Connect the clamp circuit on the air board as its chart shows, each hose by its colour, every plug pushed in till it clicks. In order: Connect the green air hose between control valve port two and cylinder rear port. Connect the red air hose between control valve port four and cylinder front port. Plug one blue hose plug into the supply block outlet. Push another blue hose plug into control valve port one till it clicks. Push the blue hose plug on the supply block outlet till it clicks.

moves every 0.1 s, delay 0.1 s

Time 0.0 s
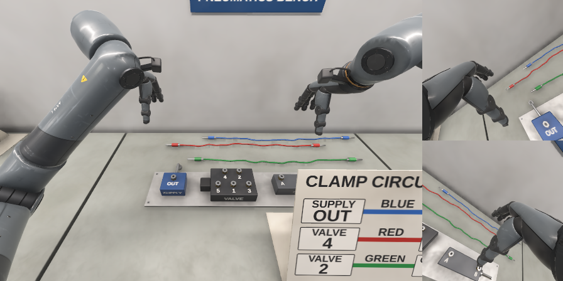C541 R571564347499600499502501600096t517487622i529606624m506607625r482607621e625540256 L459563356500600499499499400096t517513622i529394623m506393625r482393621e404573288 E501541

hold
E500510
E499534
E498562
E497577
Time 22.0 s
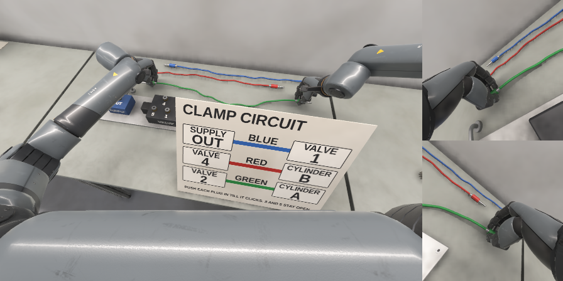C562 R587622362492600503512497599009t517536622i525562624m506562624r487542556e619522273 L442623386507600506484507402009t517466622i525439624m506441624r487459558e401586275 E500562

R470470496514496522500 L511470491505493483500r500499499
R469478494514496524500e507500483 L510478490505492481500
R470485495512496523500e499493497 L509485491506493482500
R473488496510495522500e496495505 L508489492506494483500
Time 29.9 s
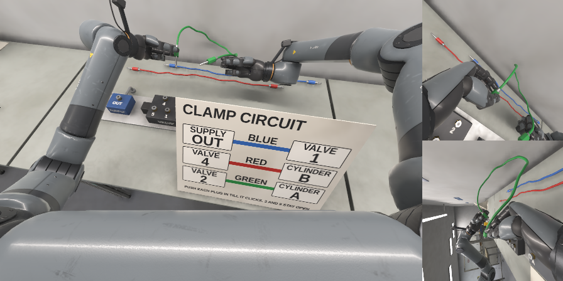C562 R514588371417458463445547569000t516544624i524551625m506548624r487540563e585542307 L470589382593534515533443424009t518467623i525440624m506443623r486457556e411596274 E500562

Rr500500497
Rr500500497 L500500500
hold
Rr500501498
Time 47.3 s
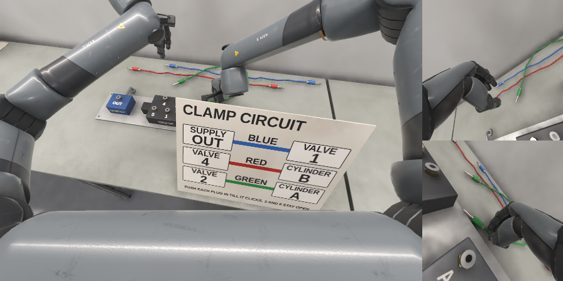C562 R509631367503600504478497597000t518542620i525559623m506558622r487540563e567521310 L462589384496600503491502400029t516476624i526431625m506431625r487460567e403566292 E500562

Rt500502500i500498500m500499500r500500497
Rt501511496i499493498m500494498r500500497
Rt503520491i499489496m500490495r500501498
Rt503520491i499488496m500490496r500501498
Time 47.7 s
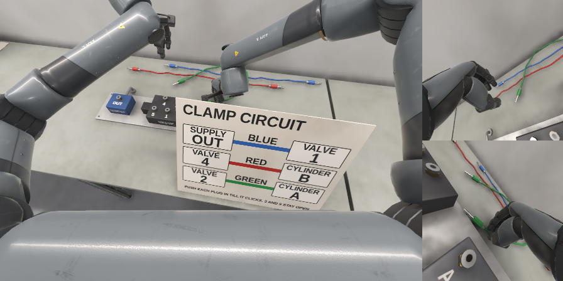C562 R509631367503600504478497597000t517543621i524558623m506556622r487540559e567521310 L462589384496600503491502400029t516476624i526431625m506431625r487460567e403566292 E500562

Rt503519491m500491496
Rt503519491i499488496m500491496r500501499
Rt503520490i499487495r500501499
Rt503521490m500491496r500501499
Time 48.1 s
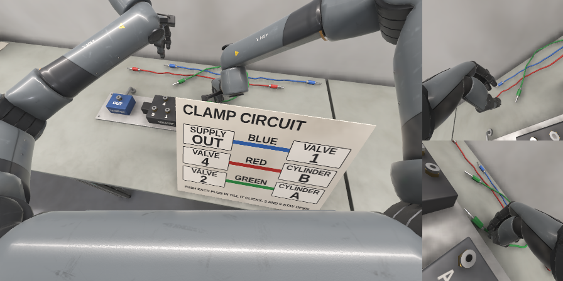C562 R509631367503600504478497597000t517544621i524557624m506554622r487542557e567521310 L462589384496600503491502400029t516476624i526431625m506431625r487460567e403566292 E500562

Ri499487495
Rt503520490
R500499500t502511495i499493497m500497498r500499502
Rt500495500i500503499m500506500r500499505
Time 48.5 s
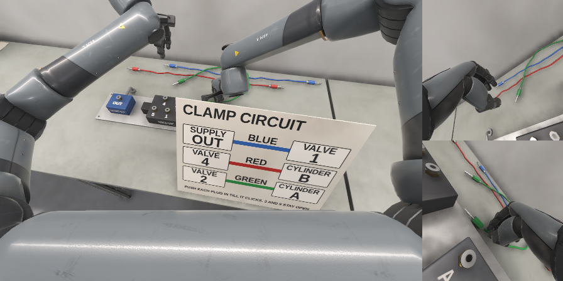C562 R509631367503600504478497597000t517544621i524557624m506553623r486542557e567521310 L462589384496600503491502400029t516476624i526431625m506431625r487460567e403566292 E500562

R500500500t499485503i501508501m500511502r500498509
R500501501t499483503i501509501m500512502r500499508
R500501505t499486502i501506501m500507501
R501501509t500493501
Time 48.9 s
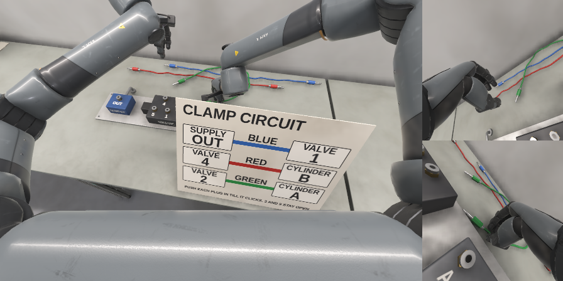C562 R509631367502600504478496597017t517532623i525565625m506565624r487540566e567521310 L462589384496600503491502400029t516476624i526431625m506431625r487460567e403566292 E500562

R502502513t500495500
R502502516t500498500
R501502516
R501502515t500502500
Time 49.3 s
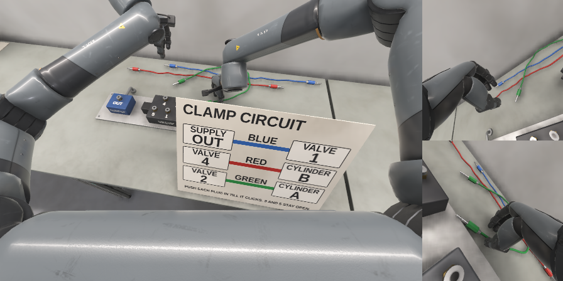C562 R509631373503600504478497597025t517524624i525566625m506566624r487541567e566523311 L462589384496600503491503400029t516476624i526431625m506431625r487460567e403566292 E500562

R501502511t500503500
R501501508t500500499i500504500m500504500
R500495503
R499487499t500499500
